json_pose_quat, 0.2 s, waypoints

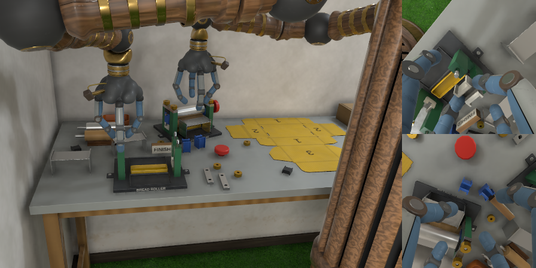R 616 216 189, 0 -1 -100, 17 99 -1, 54, tips 0 -37 179, 67 0 178, 0 37 179, -67 0 179. L 473 507 151, 0 1 -100, 16 99 1, 21, tips 0 20 179, 72 0 189, 0 -20 178, -69 0 188. Base. Camera -489 649 594, 84 -35 -41, -36 -93 6
{"right": {"position": [0.616, 0.216, 0.189], "rotation": [0.002, 0.085, 0.996, -0.003], "gripper": 0.054, "thumb": [0.000, -0.037, 0.179], "index": [0.067, 0.000, 0.178], "middle": [0.000, 0.037, 0.179], "ring": [-0.067, 0.000, 0.179]}, "left": {"position": [0.473, 0.507, 0.151], "rotation": [0.001, -0.082, -0.997, -0.003], "gripper": 0.021, "thumb": [0.000, 0.020, 0.179], "index": [0.072, 0.000, 0.189], "middle": [0.000, -0.020, 0.178], "ring": [-0.069, 0.000, 0.188]}, "base": [0.000, 0.000, 0.000]}

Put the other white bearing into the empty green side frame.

{"right": {"gripper": 0.055, "index": [0.068, 0.000, 0.179], "middle": [0.000, 0.038, 0.179], "ring": [-0.068, 0.000, 0.179]}, "left": {"position": [0.474, 0.508, 0.138], "rotation": [0.002, -0.082, -0.997, -0.006], "gripper": 0.006, "thumb": [0.000, -0.004, 0.164], "index": [0.073, 0.000, 0.189], "middle": [0.000, 0.014, 0.155]}}
